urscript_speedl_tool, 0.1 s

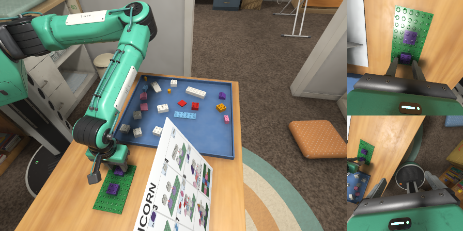R -505 296 137, 0 100 0, -87 0 -49, 110. L -207 567 252, 1 100 1, -99 0 16, 40. Base. Camera 1398, -2 77 64, 100 3 0

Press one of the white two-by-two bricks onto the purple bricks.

speedl(in_tool([-0.002, 0.003, -0.001, 0.00, 0.00, 0.00]), a=5) # right
rq_move(0) # right
speedl(in_tool([-0.116, -0.012, -0.038, 0.00, 0.01, -0.33]), a=5) # left
rq_move(155) # left
set_base([0.000, 0.000, 0.00])
